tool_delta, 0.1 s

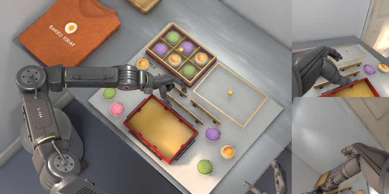R 246 1198 283, -55 3 84, 84 -5 55, 81, tips 13 -10 103, 18 89 104, 3 90 105, -11 90 102, -24 88 86. L 29 1385 597, 48 75 -46, -69 0 -73, 60, tips 13 -2 105, 20 -73 106, 5 -76 105, -8 -34 55, -18 -33 50. Camera 2333, -5 92 40, 100 5 0

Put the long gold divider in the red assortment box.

R500500500500500500500 L470487536500479499480t500489500i500511500m500512500r500500500l500501501
